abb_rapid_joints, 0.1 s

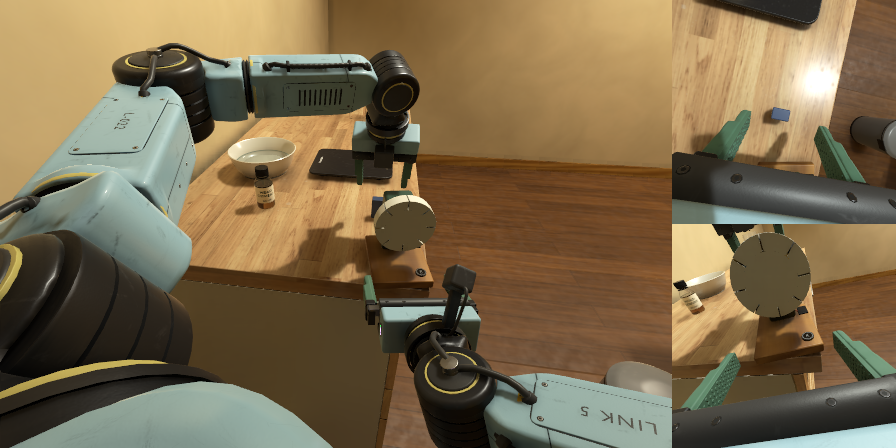R joints 86 -14 -114 96 -3 -54 -73, 370 291 42, 57 78 -27, 81 -58 1, 110. L joints 114 69 -113 94 78 -81 -109, 494 489 98, 26 26 -93, 70 -71 0, 76. Torso joints 218. Camera 73 71 398, 49 66 -57, 81 -59 0
T_ROB_R: MoveAbsJ [86.4,-13.7,-114.2,95.8,-3.1,-54.4,-73.1], vmax, fine, tool0;
T_ROB_R: g_MoveTo 110.0;
T_ROB_L: MoveAbsJ [113.9,68.6,-113.0,94.3,78.1,-81.1,-109.5], vmax, fine, tool0;
T_ROB_L: g_MoveTo 75.8;
Set_torso [218.3];

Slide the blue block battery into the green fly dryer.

T_ROB_R: MoveAbsJ [86.1,-14.1,-114.3,94.8,-3.3,-53.9,-73.1], vmax, fine, tool0;
T_ROB_L: MoveAbsJ [113.4,68.6,-113.1,94.3,77.6,-80.5,-109.2], vmax, fine, tool0;
